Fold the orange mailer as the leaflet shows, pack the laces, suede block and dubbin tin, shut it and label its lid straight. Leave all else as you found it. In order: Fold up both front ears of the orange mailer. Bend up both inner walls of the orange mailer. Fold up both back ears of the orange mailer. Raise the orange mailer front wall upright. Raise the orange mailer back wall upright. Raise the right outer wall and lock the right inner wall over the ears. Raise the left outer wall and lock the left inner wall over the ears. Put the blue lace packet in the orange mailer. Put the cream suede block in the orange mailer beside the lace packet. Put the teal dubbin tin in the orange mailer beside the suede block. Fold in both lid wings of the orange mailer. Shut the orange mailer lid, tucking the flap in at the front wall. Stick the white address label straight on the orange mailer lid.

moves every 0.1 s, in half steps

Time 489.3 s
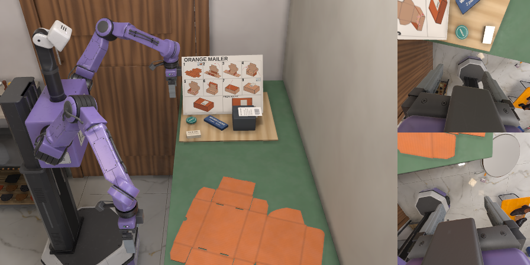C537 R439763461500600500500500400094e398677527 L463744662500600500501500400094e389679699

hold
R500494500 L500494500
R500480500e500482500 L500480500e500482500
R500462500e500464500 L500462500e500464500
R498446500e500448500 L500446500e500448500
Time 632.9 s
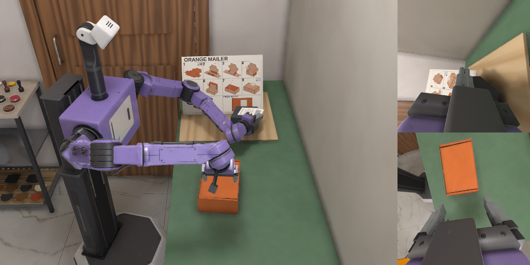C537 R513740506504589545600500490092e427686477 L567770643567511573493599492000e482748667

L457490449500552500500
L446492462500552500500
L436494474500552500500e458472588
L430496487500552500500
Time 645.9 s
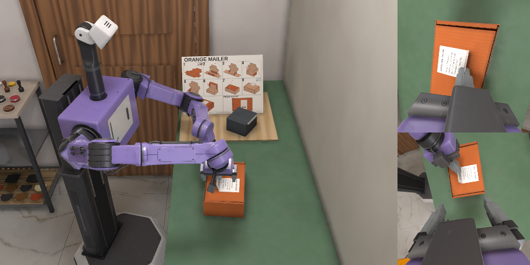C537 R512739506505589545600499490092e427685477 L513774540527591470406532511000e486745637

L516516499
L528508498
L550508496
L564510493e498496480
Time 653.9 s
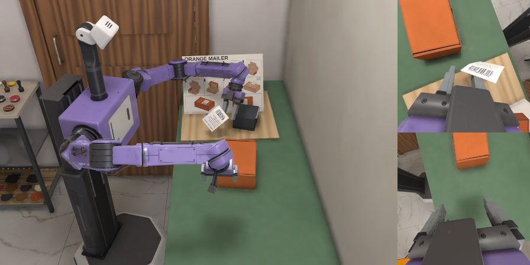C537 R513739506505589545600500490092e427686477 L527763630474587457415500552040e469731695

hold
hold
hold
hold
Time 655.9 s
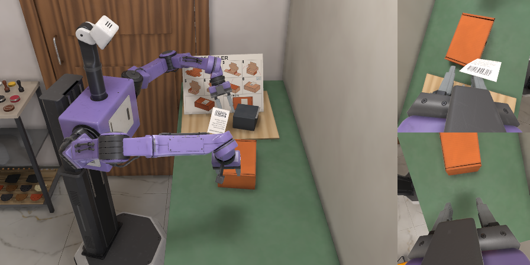C537 R522744517513592538599490489058e433684484 L526746615531580449405530490040e458725705

R524512528495502493494e515504513 L497500464492454479500
R522512528495502493500 L497502466492456479500
R522512528495502493495 L497504464492456479500
R522512530496502493500 L499506465491456477500
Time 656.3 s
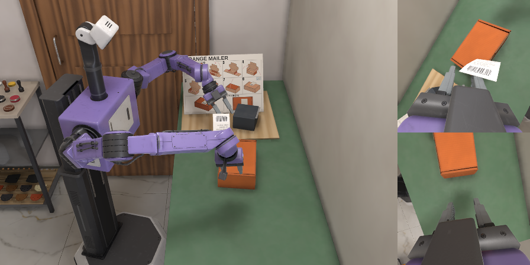C537 R526746522517592535598486488047e435685486 L526746609552574457415539465040e458725705

R524512528495502493494 L499506465491454477500
R524512528495500493500 L499506465491454477500
R524512528495500493494 L500508467492454479500
R522512528495500493500 L500508467492454479500
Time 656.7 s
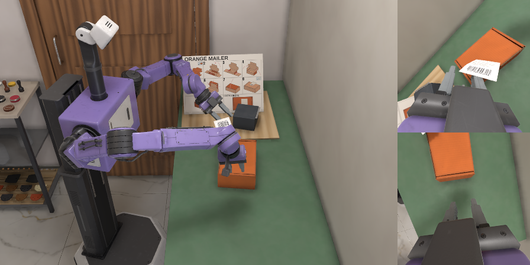C537 R530748527521592532598482488035e438685490 L526748604570564470433547443040e465728700

R522512530495502493495 L500510467490454480500e560536435
R522510530495502493500 L500512467489454478500e561542425
R524510528495502493494 L502514467491454477500e559548419
R524510528496502493500 L502516469491454477500
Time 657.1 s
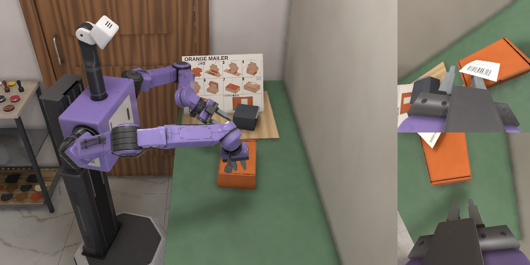C537 R533750531524593529597478488024e441685494 L526749599582555485452550428040e474734688

R524512528495502493494 L502518469492456479500
R522512528495502493500 L502520469492456479500
R522512530495502493495 L502522469492456479500e529562398
R522512530495502493500 L502522467491454477500
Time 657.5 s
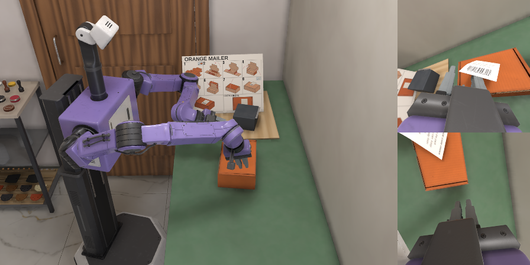C537 R538752536529592526596474488013e443685499 L527753593590544507482550415040e482742672

R522512530495500493496 L500522467493454477500
R524510528495500493500 L499522465493456477500e477610384
R522510528495500493492 L500522467491456477500e448630380
R522510528495502493500 L498524470492456479500e427628378
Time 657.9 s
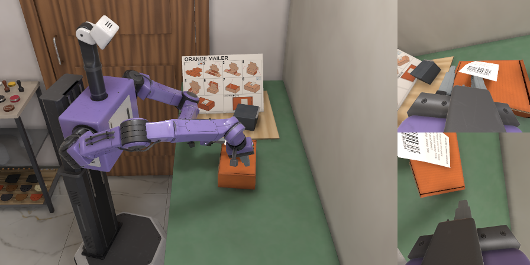C537 R542754541532592523595470488000e446686504 L527757587590533528510547412040e480759653

R522510528495502493500 L497526474492456479500e424604383
R517510523496502493500 L496522480495464485500
R513506516 L495516487498474488500
hold
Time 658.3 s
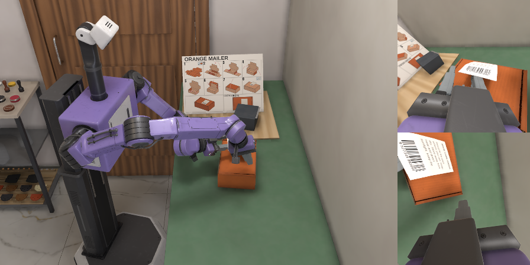C537 R545756545536591520593466488000e448687508 L526761584585527546533541415040e469773637

hold
L500500500
hold
hold
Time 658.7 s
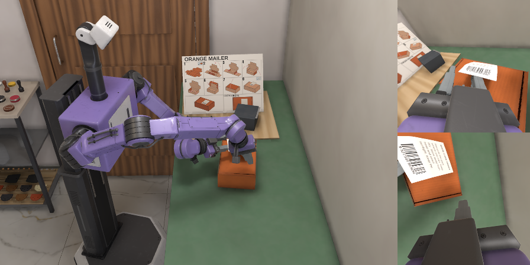C537 R545756545536591520593466488000e448688508 L526761583584526548536541416040e468773635

L504504499498504500500
L506508499496510501500
L510516498493518504500
L514520497489522506500
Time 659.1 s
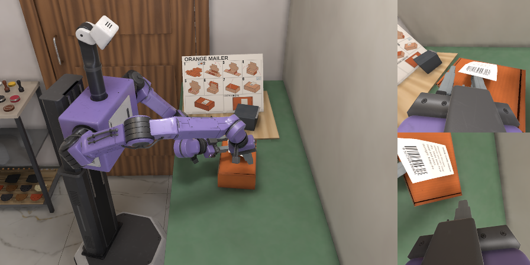C537 R545756545536591520593466488000e448688508 L527763583586528542530539413040e470772639

L513520495489522506500
L509516496493518504500
hold
hold
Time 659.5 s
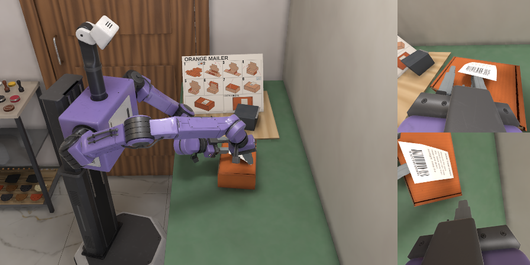C537 R545756545536591520593466488000e448688508 L529765582589531533522536409040e474768646

hold
hold
R502506520 L500504500498502502500
R504514542 L500508500497502505500
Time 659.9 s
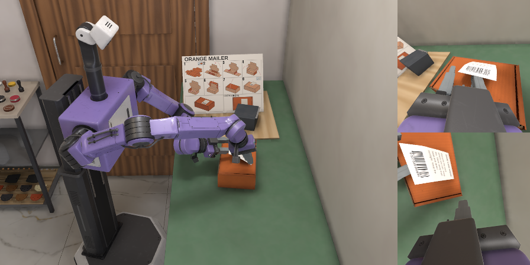C537 R545756547536591520593466488000e448688508 L529765582589531532520535409040e474767646

R507526576 L498512500497504507500
R509534598 L496516501498504509500
R508540602 L492520502498504513500
R506542593 L490520502499502515500
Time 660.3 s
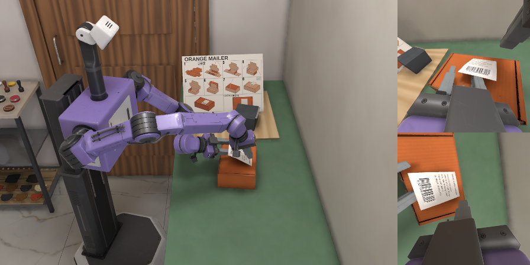C537 R547761560536591520593466488000e451691518 L528768582589536530517535408040e474767647

R503542575 L488522500501500516500
R502540561 L488520500502500518500
R501534545 L490518500503500516500
R500524531 L492512502502500512500
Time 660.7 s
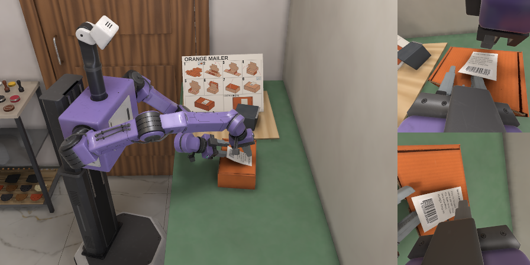C537 R547768571536591520593466488000e454696526 L527771583585544530513537408040e472770647

R500514518
hold
hold
hold
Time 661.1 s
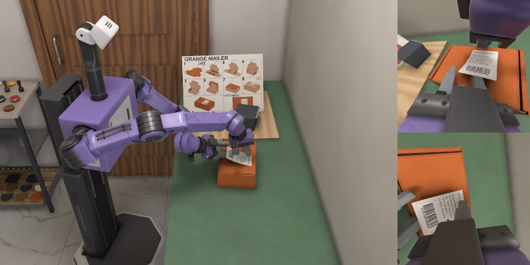C537 R547769573536591520593466488000e454697527 L526772583584546530512538408040e472771646

R501512504 L500500500
R501524506
R502534508
R501536506
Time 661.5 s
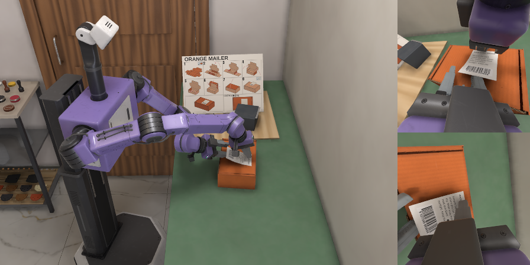C537 R547772574536591520593466488000e455699528 L526772583584546530512538408040e472771646

R501530504
R500522502
hold
hold
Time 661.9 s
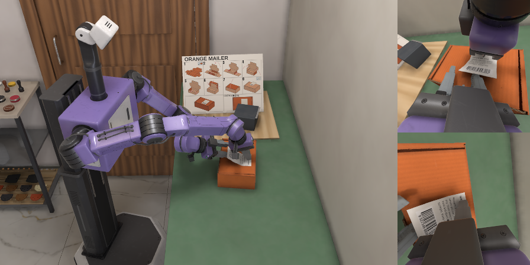C537 R547776574536591520593465488000e455701529 L526772583584546530512538408040e472771646

L496500501
L490500502
L480500502
L472500503
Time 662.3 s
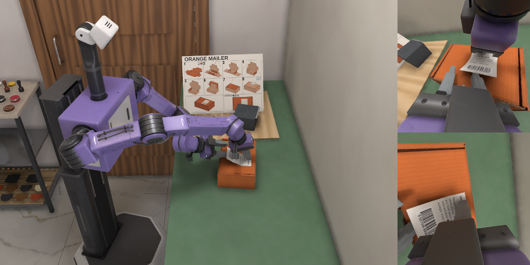C537 R547776574537591520593465488000e455701529 L524772583584546530512538408040e471772646

L466498503
L462498505
L456496507
L453496507
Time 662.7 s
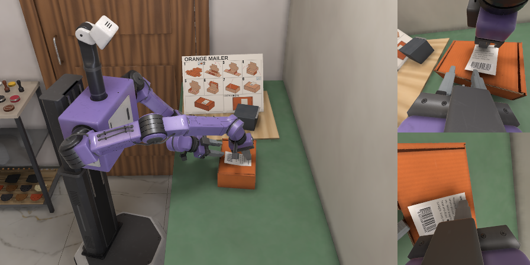C537 R547776574537591520593465488000e455701529 L517771584584546530512538408040e466776645

L456496505
L464498503
L478500502
hold
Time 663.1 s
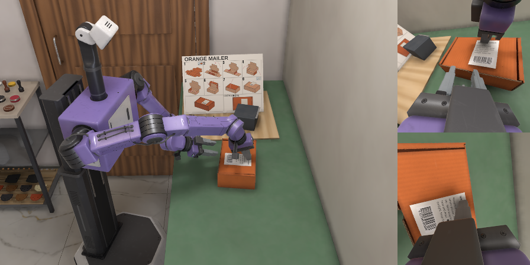C537 R547776574537591520593465488000e455701529 L511771584584546530512538408040e460781644

hold
hold
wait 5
R498498502 L504498507501508504503
R493490504 L505496517501516506509
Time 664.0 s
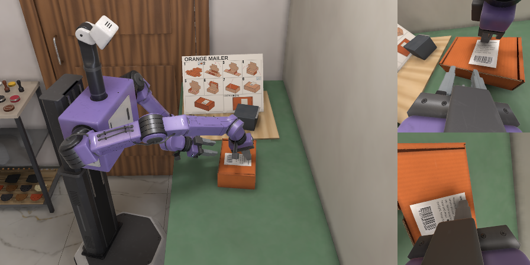C537 R547776574536591520593465488000e455701529 L511771585584546530511538408043e460781644

R473486507 L508490529504528509500
R451488508 L508488539505536513507e540450600
R446496507 L507484544505542515500e542432620
R452506505 L505484546505546517506e536418629
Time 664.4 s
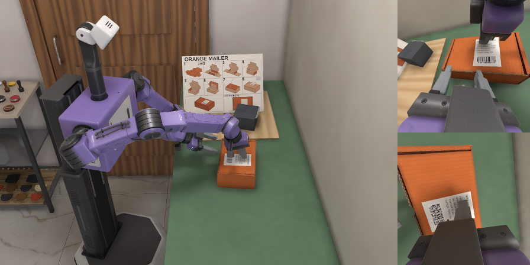C537 R543774575536591520593465488000e453693527 L512769589585550518495540408056e466774659

R470516504 L505484546507546517500e526406633
R484520501 L505484548507546517506e508402633
L505482548507546517500
L505480548505546517505e474390627
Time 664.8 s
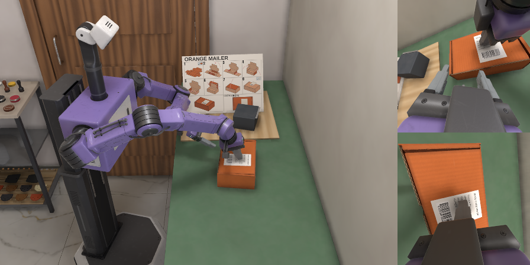C537 R538776576537591520593465488000e452691527 L514766598581559496465542416068e469758681

R492498500 L507480546505548517500e461376622
R484492501 L509478547505548517504e447364614
R460490506 L512474549505546517500e436368598
R440494508 L510470551505546517504
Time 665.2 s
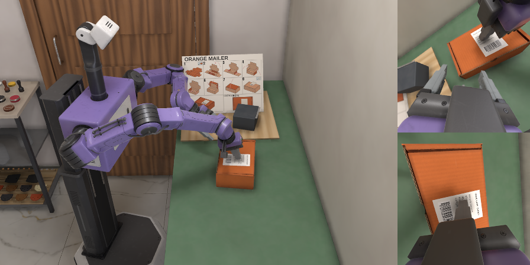C537 R535776576536591520593466488000e451688527 L515763606571567477440540431077e461738700

R444506507e481464496 L510468551505546517500
R464518503 L512466553505546517504
R486518501 L516466552505546517500
R498508498 L518466551505546515504
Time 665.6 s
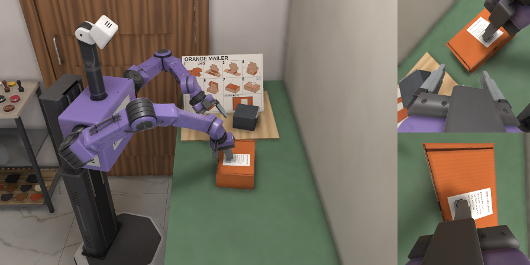C537 R528776577537591520593465488000e448684526 L516759614558574465423536448085e449724710

R498486498 L519466553503546516500
R499462496 L517464554503548516504
R509436482 L515464554505548515500
R516420466 L510466551505546515500
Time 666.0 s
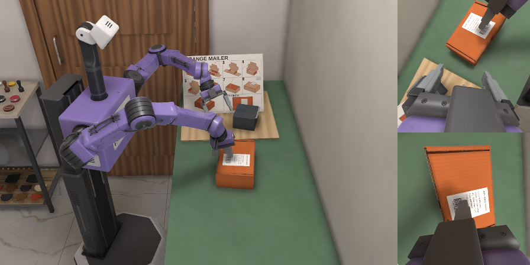C537 R528772576536591520593466488000e447682525 L520753624538580453408529474093e444720712

R524418448 L508472539505538513500
R528422437 L505480526502528510500
R525440442 L503488514
R518458458
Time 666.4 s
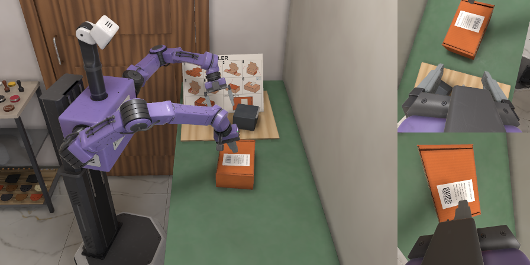C537 R532759568536591520593466488000e444679518 L521749629524583449403523492093e446720711

R509478476
hold
hold
hold
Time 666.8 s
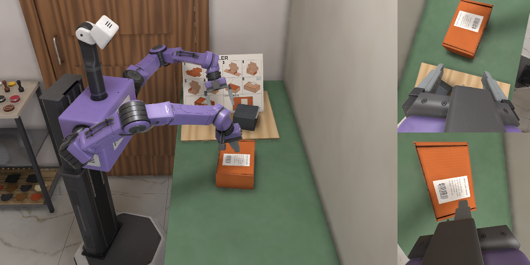C537 R534756565536591520593466488000e444679516 L521748630524583449403523492093e446720711

hold
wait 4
L498502500
hold
hold
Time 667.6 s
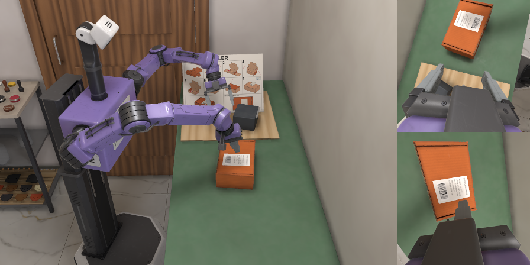C537 R534756565536591520593466488000e444679516 L521749630524583449403523492093e445720711

hold
R491492485500500500512
R481486467500500500537
R468474439
R455468419500500500526 L500498498
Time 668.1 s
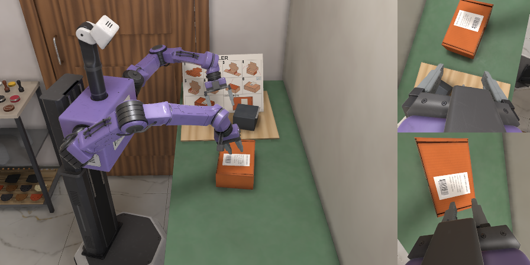C537 R531754560536591520593466488037e441676512 L521749630524583449403523492093e445720711

R449462408
R446460405500500500525
R446460403
R448462404498500502507
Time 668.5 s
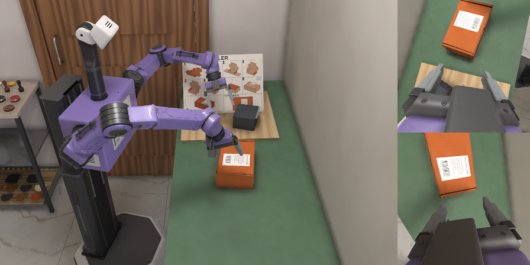C537 R523748545537591520593465488087e431670500 L521749630524583449403523492093e445720711

R458470423
R469478447
R482490471
hold
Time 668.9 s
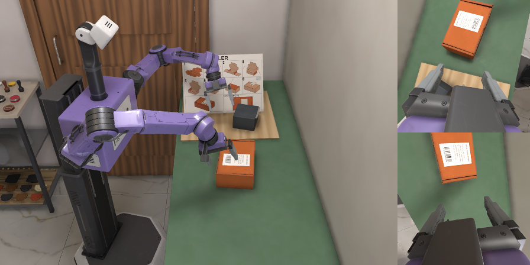C537 R517744535536591520593466488094e424668493 L521749629524583449403523492093e446720711

hold
hold
hold
hold
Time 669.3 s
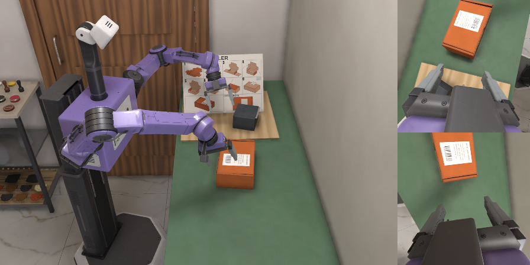C537 R517744534536591520593466488094e423668493 L521749630524583449403523492093e446720711

hold
hold
hold
hold
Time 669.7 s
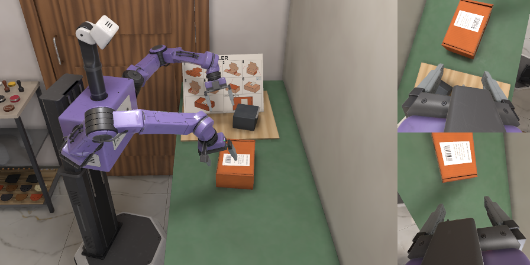C537 R517744534536591520593466488094e423668493 L521749630524583449403523492093e446720711

done
